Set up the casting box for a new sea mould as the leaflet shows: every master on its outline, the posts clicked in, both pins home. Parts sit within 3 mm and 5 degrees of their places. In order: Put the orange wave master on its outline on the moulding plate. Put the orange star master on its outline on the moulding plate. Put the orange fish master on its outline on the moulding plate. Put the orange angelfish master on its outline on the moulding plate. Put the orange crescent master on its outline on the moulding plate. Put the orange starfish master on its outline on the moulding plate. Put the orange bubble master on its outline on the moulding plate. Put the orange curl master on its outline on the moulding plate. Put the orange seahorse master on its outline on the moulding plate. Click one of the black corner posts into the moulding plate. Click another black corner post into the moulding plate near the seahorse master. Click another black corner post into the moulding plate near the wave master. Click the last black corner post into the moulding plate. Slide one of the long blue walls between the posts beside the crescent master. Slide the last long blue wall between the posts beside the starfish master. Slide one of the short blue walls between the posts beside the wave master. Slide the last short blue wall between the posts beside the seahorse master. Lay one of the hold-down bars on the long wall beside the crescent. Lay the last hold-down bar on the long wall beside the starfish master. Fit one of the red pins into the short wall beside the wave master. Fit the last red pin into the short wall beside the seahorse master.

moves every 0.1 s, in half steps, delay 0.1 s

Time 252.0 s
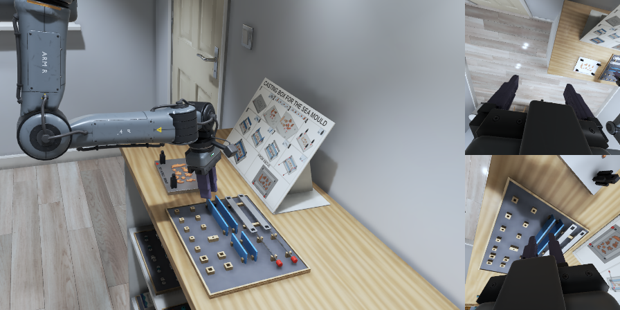C526 R497649491515599499550493586026e413590450 L449530645500600500540500408094e375457644

R513508489507548507500
R511508489505544508500
R509506489503540510500
R509506491503534510500
R509508491501528508500
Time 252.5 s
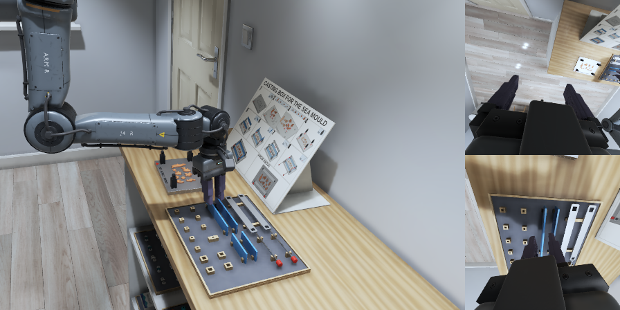C526 R500651487506600500583496556026e414591460 L449530645500600500540500408094e375457644

R509506491501524506500
R507504493501520506500
R504506496500514504500
R504506498500506502500
R502506498
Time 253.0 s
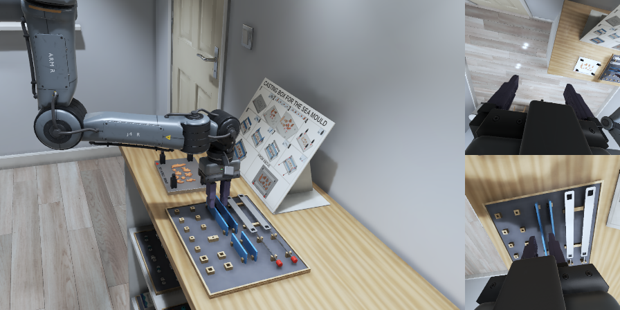C526 R502653486500600500592500540026e416592463 L449530645500600500540500408094e375457644

R500504500
hold
R498502500
R500502500
hold
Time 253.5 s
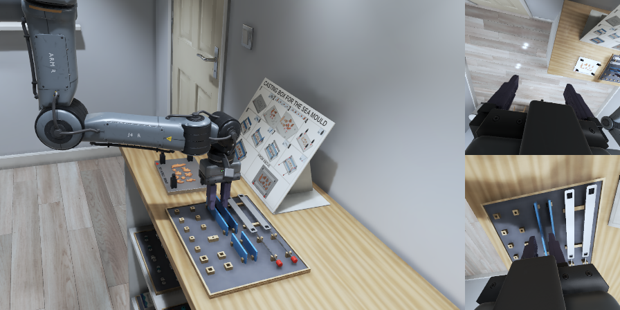C526 R502654486500600500592500540026e416592463 L449530645500600500540500408094e375457644

hold
R500510498500500500488
R500520496
R500522498
R500518498
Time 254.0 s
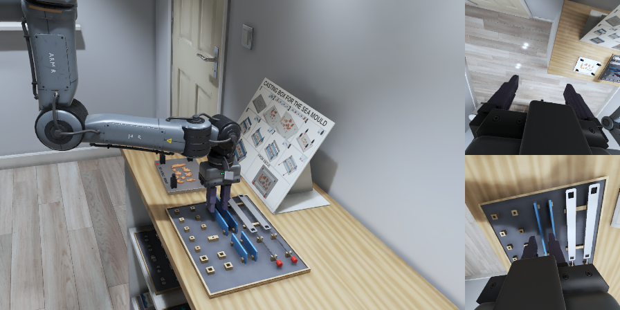C526 R502656485500600500592500540026e417592461 L449530645500600500540500408094e375457644

R500514500
R500512500
hold
R500502500
hold
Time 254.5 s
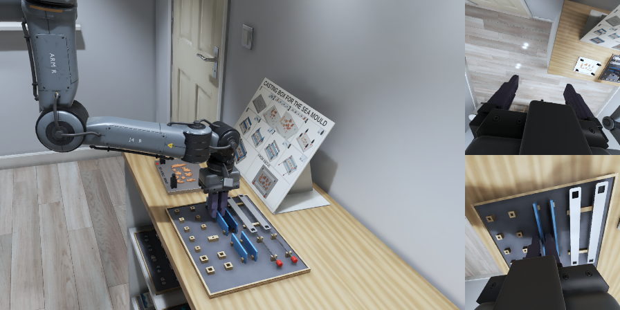C526 R502660485500600500592500540014e418592460 L449530645500600500540500408094e375457644

hold
R500500500500500500486
hold
hold
hold
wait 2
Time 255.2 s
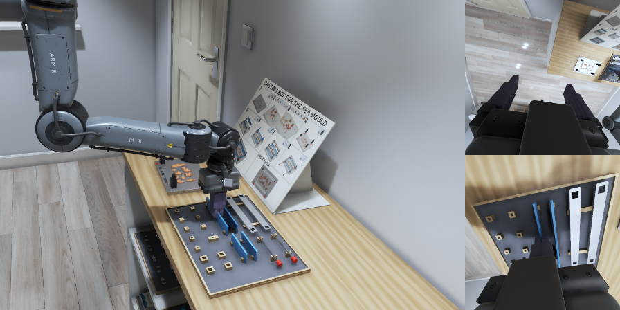C526 R502660485500600500592500540003e418592460 L449530645500600500540500408094e375457644

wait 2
R500492500
R500482500
R498468502
R495458507
R488452519500502500500
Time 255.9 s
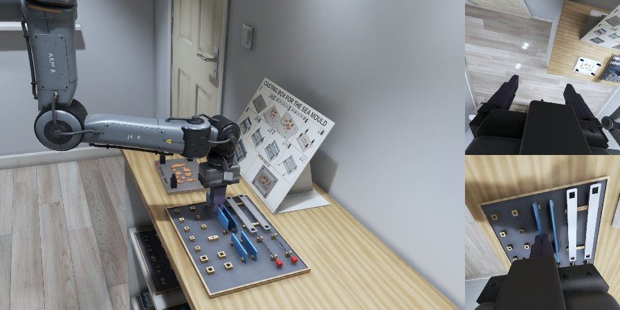C526 R501653486500600500592500540003e416591463 L449530645500600500540500408094e375457644

R475450535
R461456554
R449466571500502500500
R440480584500504500500
R435492589
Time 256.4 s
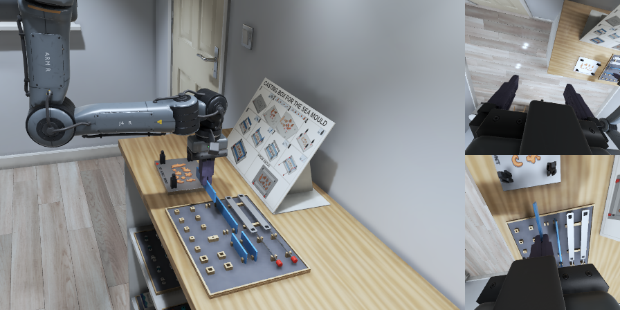C526 R490642502501600500593500538003e409591463 L449530645500600500540500408094e375457644

R433498591500502502500
R435500591500504502500
R435502591
R437502589502502500500
R442500582502504500500
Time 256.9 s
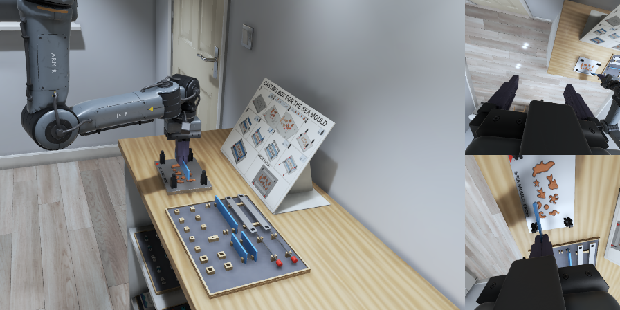C526 R471642527500600499594500535003e412591460 L449530645500600500540500408094e375457644

R449500571
R463500554
R475504535
R488506517
R497508506
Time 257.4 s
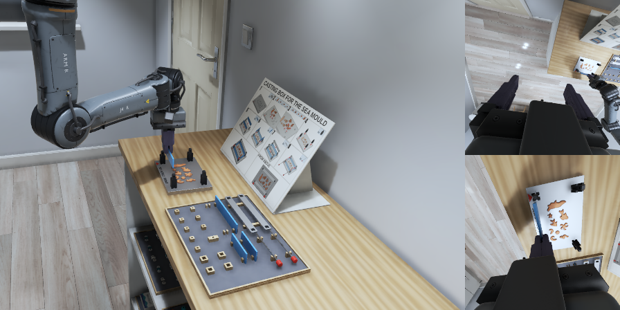C526 R462643540500600500594500534003e416591463 L449530645500600500540500408094e375457644

R500508500
R502508500
R500506500
R500504500
hold
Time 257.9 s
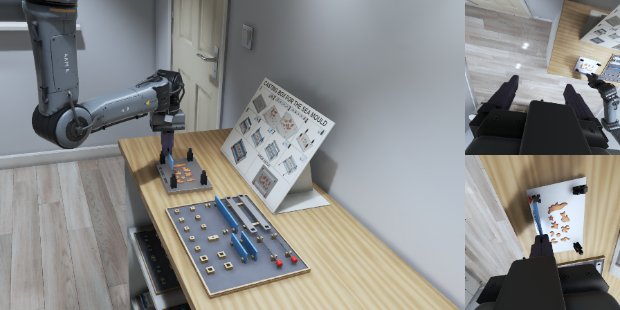C526 R462645540500600500594500534003e416592463 L449530645500600500540500408094e375457644

hold
hold
R504506498
R506512497
R504514498
R500516500
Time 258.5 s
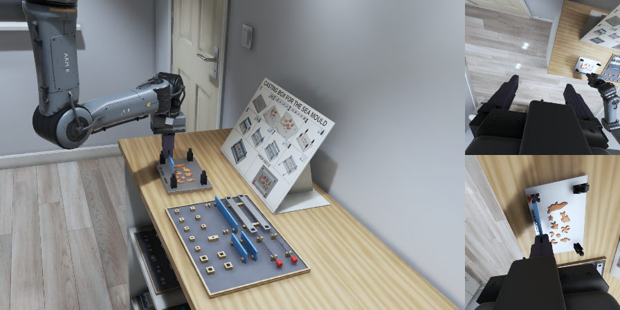C526 R463647540500600500594500534003e417592463 L449530645500600500540500408094e375457644

R500518500
R500520500
R500522500
R500526500
R500528500
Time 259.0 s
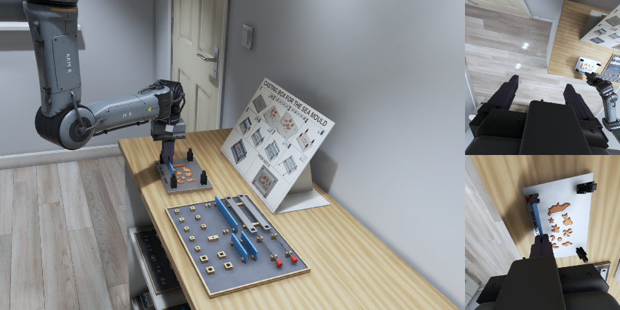C526 R463653540500600500594500534003e419592462 L449530645500600500540500408094e375457644

R500526500
R500520500
R500514500
R500508500
hold
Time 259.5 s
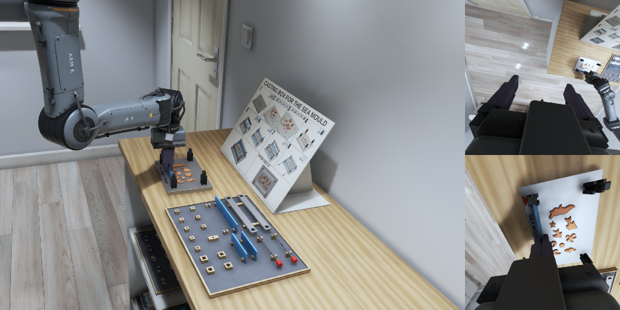C526 R463658540500600500594500534003e420592462 L449530645500600500540500408094e375457644

hold
R500502500500502500511
hold
hold
R500502500
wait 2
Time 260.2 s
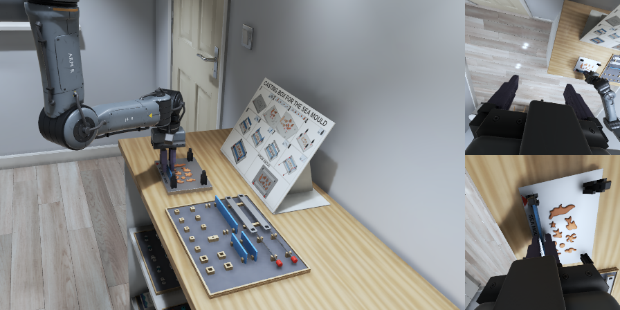C526 R463658540500600500594500533014e420592461 L449530645500600500540500408094e375457644

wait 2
R500490500
R500480500
R500470500
R504462496
R514462482
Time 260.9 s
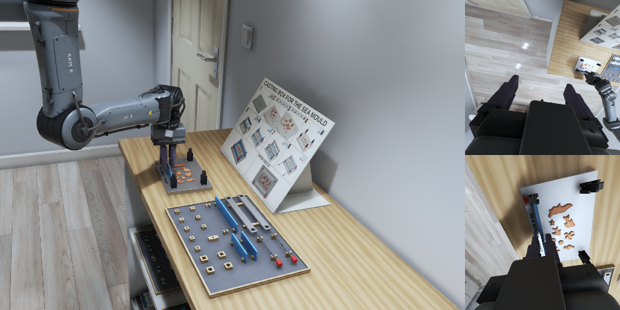C526 R463653540500600500594500533014e418592462 L449530645500600500540500408094e375457644

R527468467498498500500
R545482447
R561494432500498500500
R570500419500496500500
R574500414500496500500
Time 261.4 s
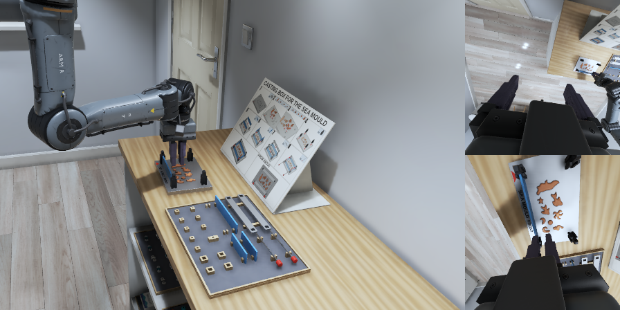C526 R475647526500600500594500535014e413591461 L449530645500600500540500408094e375457644

R578500412
R578500412500498500500
R578502414500496500500
R576506416
R570508421498498498500
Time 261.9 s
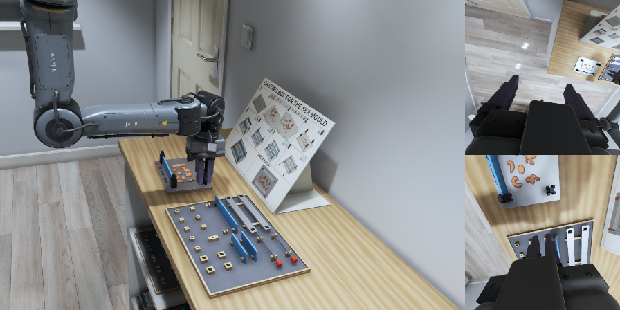C526 R496648502499600501593500538014e416591466 L449530645500600500540500408094e375457644

R558510432498498498500
R541514452
R527516471
R511514487
R504512498
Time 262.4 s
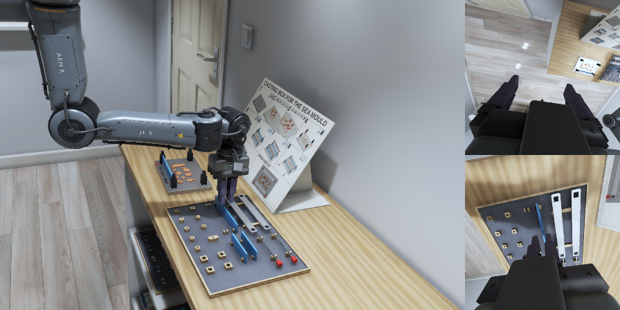C526 R508652488500600500592500539014e423591465 L449530645500600500540500408094e375457644

R500510500
R500506500
hold
hold
hold
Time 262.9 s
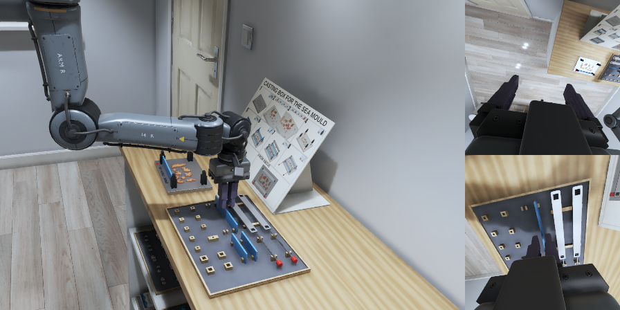C526 R508654488500600500592500539014e423591464 L449530645500600500540500408094e375457644

R500510500502498500500
R500520500
R500522500
R500520500
R500516500
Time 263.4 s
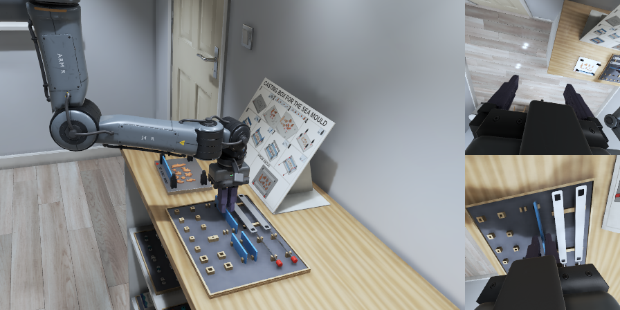C526 R508658488500600500592500540014e424591462 L449530645500600500540500408094e375457644

R500510500
R500506500
hold
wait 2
R500500500500500500486
hold
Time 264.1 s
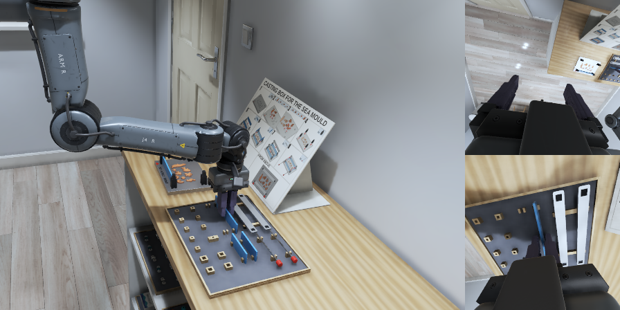C526 R508660487500600500592500540014e424591461 L449530645500600500540500408094e375457644

hold
hold
hold
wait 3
R500490500
R500478500
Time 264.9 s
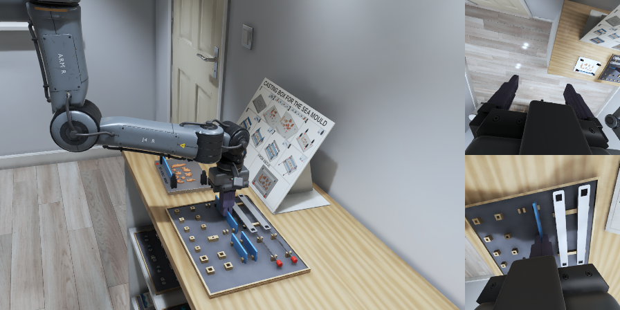C526 R508659487500600500592500540003e424591461 L449530645500600500540500408094e375457644

R498466504
R497456510
R489448529
R481448550
R469458575498502502500
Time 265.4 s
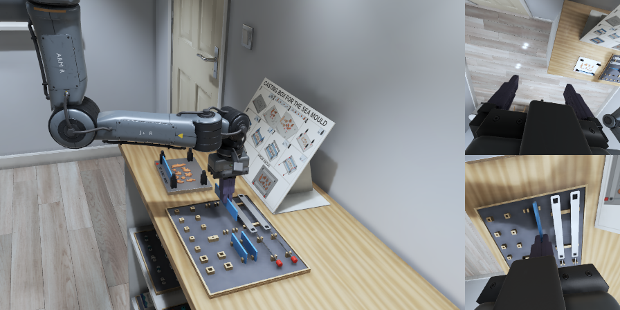C526 R506648492500600501592499539003e421591468 L449530645500600500540500408094e375457644

R461470594500504502500
R458484607500504500500
R457496609500504500500
R457500611
R457500613502502500500
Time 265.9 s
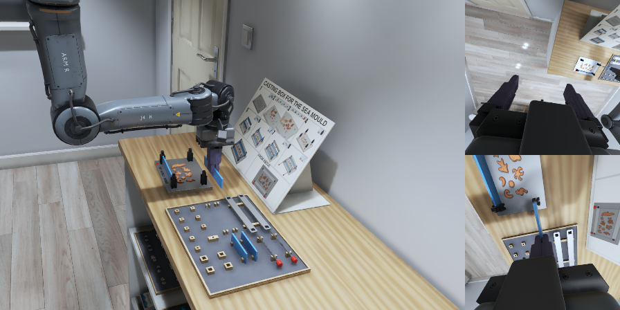C526 R495642520500600500593500536003e422591471 L449530645500600500540500408094e375457644

R458500607502504500500
R461500596
R469502575500502502500
R481502552
R491504527
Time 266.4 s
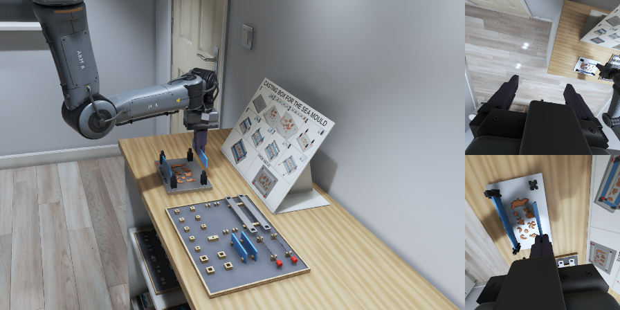C526 R485643545500600500594500534003e428590477 L449530645500600500540500408094e375457644

R495508511
R498510502
R502508500
R502506500
R500504500
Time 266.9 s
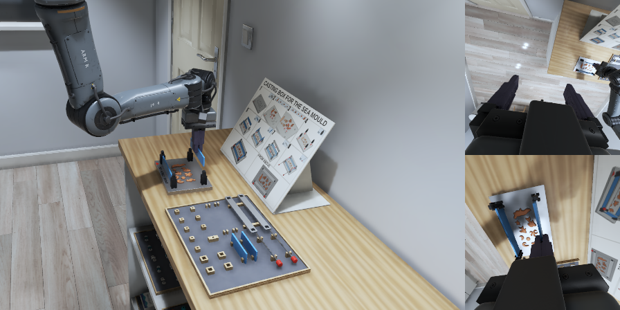C526 R484645548499600500594501534003e429590478 L449530645500600500540500408094e375457644

hold
hold
hold
R500508500
R500514500502502498500
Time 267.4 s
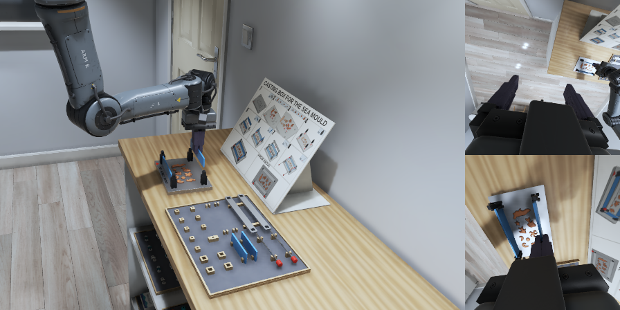C526 R484645548500600500594500534003e429590478 L449530645500600500540500408094e375457644

R500516498
R498516498500500500500
R500518502
R500520502
R500522500
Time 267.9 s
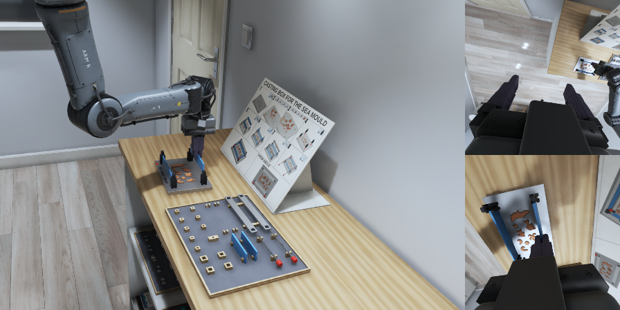C526 R484651548500600500594500533003e430590476 L449530645500600500540500408094e375457644

R500524500
R500526500
R500526500
R500522500
R500516500
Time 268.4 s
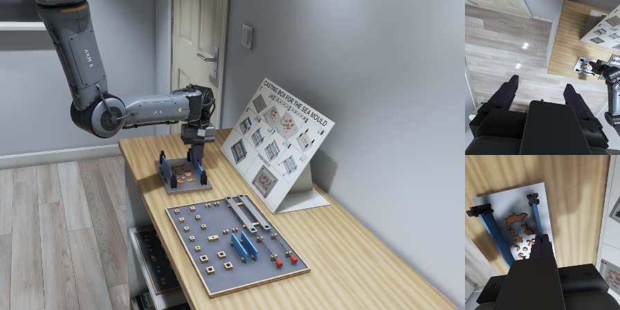C526 R484658548500600500594500534003e432590475 L449530645500600500540500408094e375457644

hold
hold
R500502500500500500511
hold
hold
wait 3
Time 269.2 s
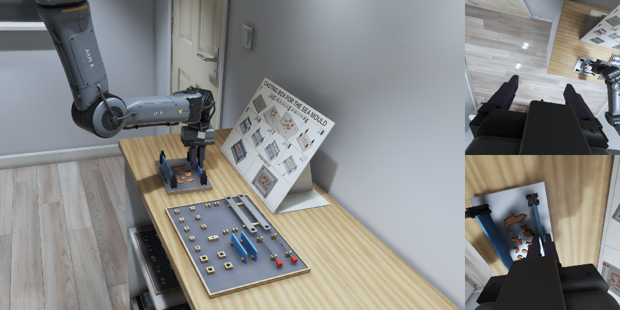C526 R484659548500600500594500534014e433590475 L449530645500600500540500408094e375457644

R500500500
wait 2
R500490500
R500480500
R500468498
R503460492
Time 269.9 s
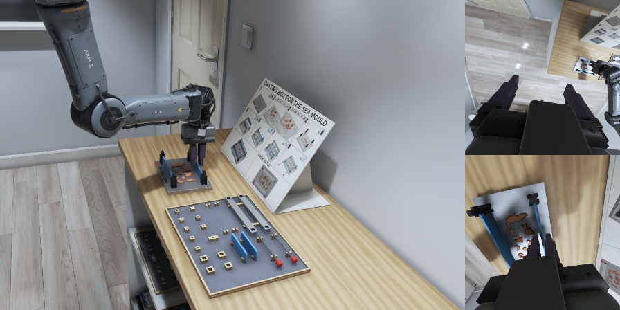C526 R484654547500600500594500534014e431590475 L449530645500600500540500408094e375457644

R508462477
R516470454
R525484427500498500500
R531496406
R535500392498498500500
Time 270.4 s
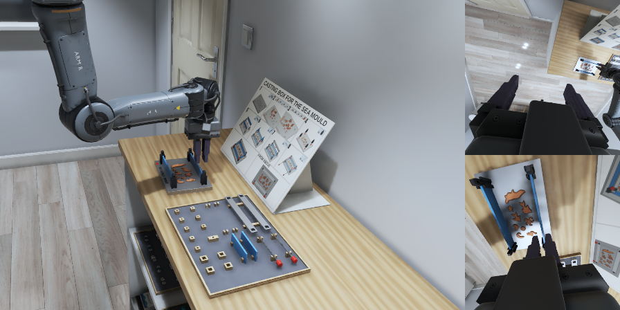C526 R490648532500600501594499534014e425591470 L449530645500600500540500408094e375457644

R537500388
R539500388500498500500
R539502388
R539500386500498500500
R539500386498496500500
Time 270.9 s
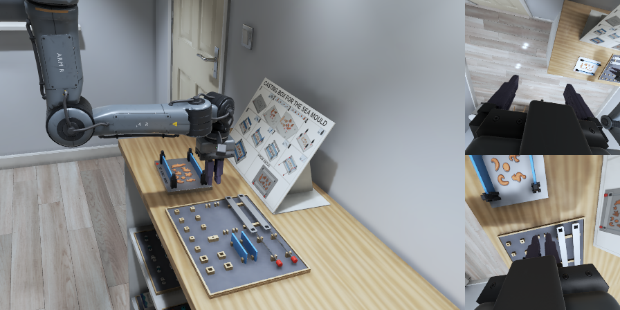C526 R500648500500600501593500536014e418591467 L449530645500600500540500408094e375457644

R539500388
R541500387
R539502386500498498500
R537504388
R536508396498498500500
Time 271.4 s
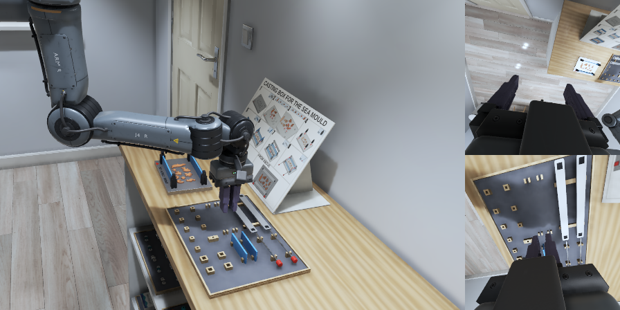C526 R511648468500600501592499538014e424591467 L449530645500600500540500408094e375457644

R531512410498498500500
R522514436
R514514458
R506514479
R501514494
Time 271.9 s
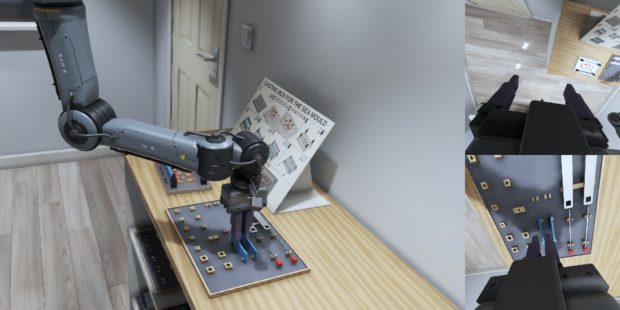C526 R516652452500600500592500539014e430591462 L449530645500600500540500408094e375457644

R498512500
R500506500
hold
hold
hold
R500510500
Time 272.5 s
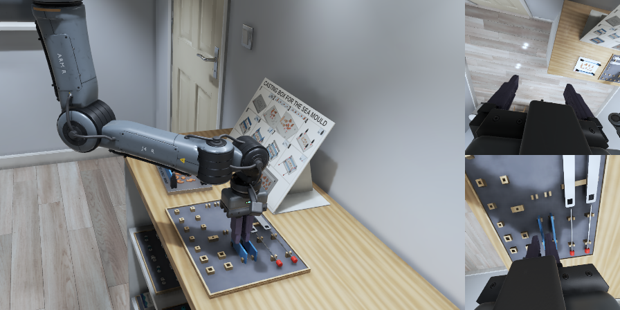C526 R516654452500600500592500539014e430591460 L449530645500600500540500408094e375457644

R500520500e495500492
R500522500
R500520502
R502514500
R500510498
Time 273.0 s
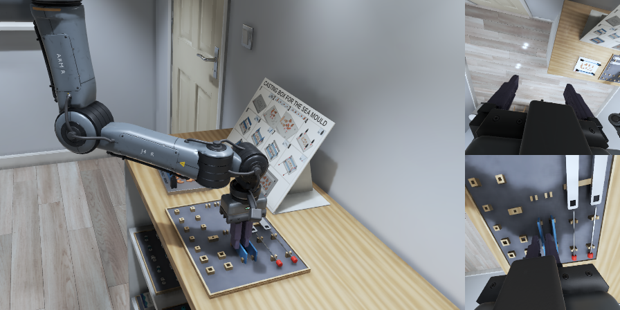C526 R516659452500600500592500539014e430591458 L449530645500600500540500408094e375457644

R500506500500498500500
hold
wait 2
R500500500500500500486
hold
hold
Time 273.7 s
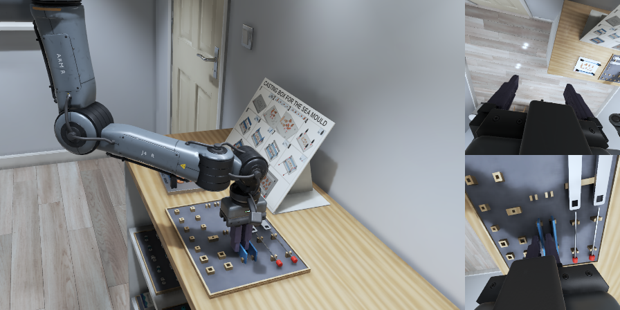C526 R516660452500600500592500540014e430591457 L449530645500600500540500408094e375457644

hold
hold
hold
hold
hold
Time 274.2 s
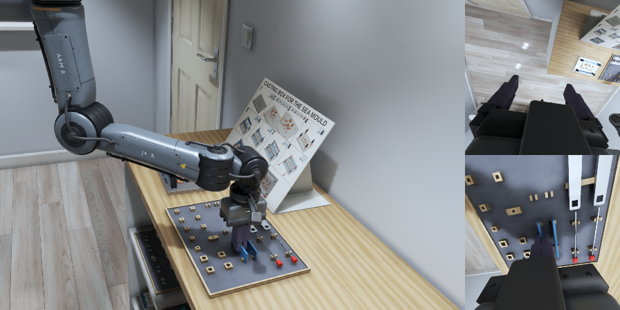C526 R516660452500600500592500540003e430591457 L449530645500600500540500408094e375457644

R500490500
R500480502
R498466504500502500500
R497454510500506500500
R487446529500512500500
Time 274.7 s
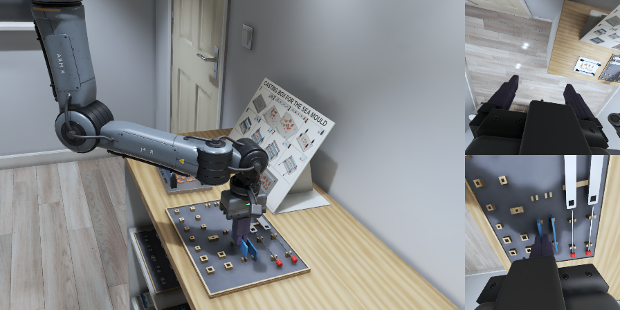C526 R516652453500600500592500538003e429591462 L449530645500600500540500408094e375457644

R477448551500522500500
R463460576500532502500
R455472595500540502500
R452486607500546500500
R451496609500548500500
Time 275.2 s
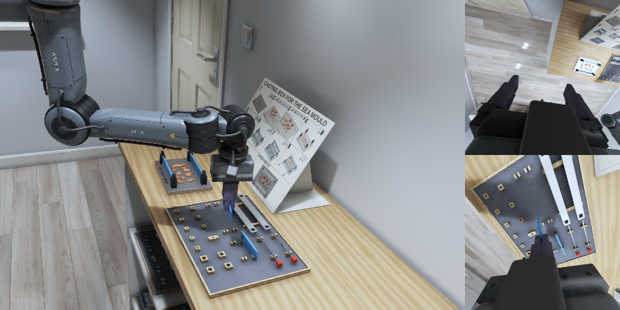C526 R506642476501600500600499506003e417591468 L449530645500600500540500408094e375457644

R451500609500548502500
R451500611502546500500
R451500611502546500500
R449500610502548500500
R451502609502548500500
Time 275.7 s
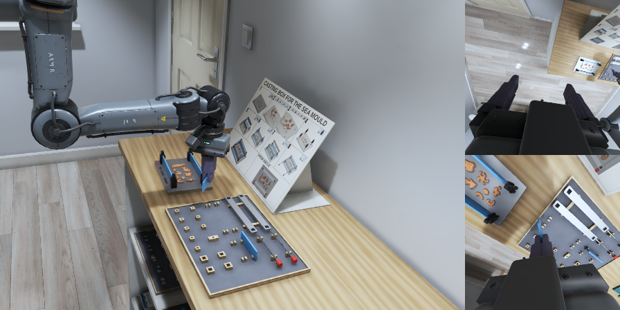C526 R492642506501600500592499461003e413591462 L449530645500600500540500408094e375457644

R451502609500548502500
R451500611500548502500
R453498611502548500500
R451500611502548500500
R451500611502546500500
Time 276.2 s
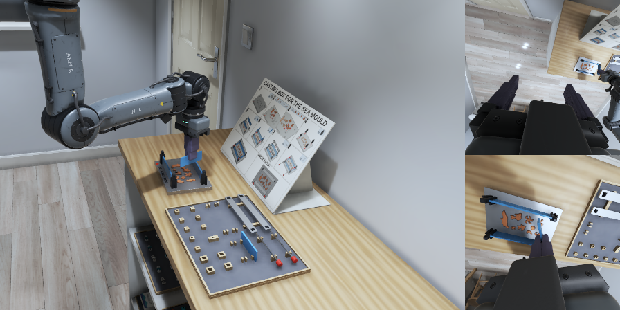C526 R478642537500600500565500424003e422591466 L449530645500600500540500408094e375457644

R452500607500544500500
R457500595500542500500
R467500576502534500500
R475502553502522500500
R487504527500512500500
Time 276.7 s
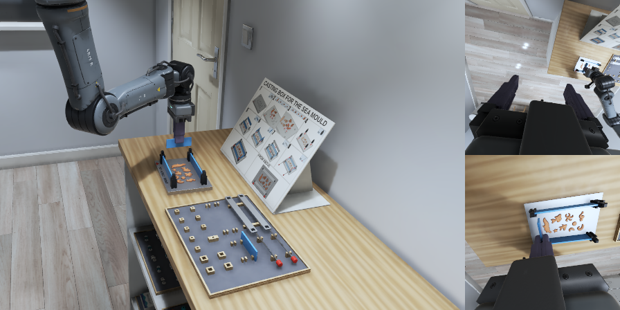C526 R467643560500600500536500407003e429589479 L449530645500600500540500408094e375457644

R495506511
R500508502
R500510500
R500508500
R500504500
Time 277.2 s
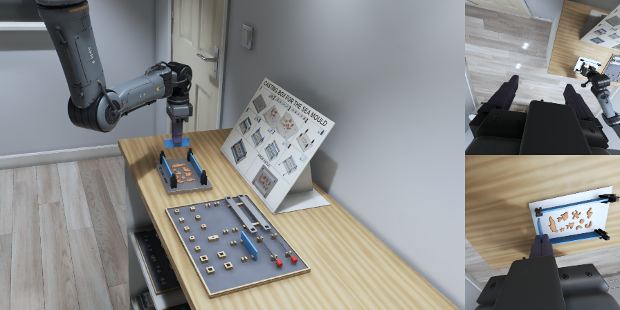C526 R467645562500600500534500406003e429589480 L449530645500600500540500408094e375457644

hold
hold
R500508498
R498514498
R498516498
R500516500502500502500
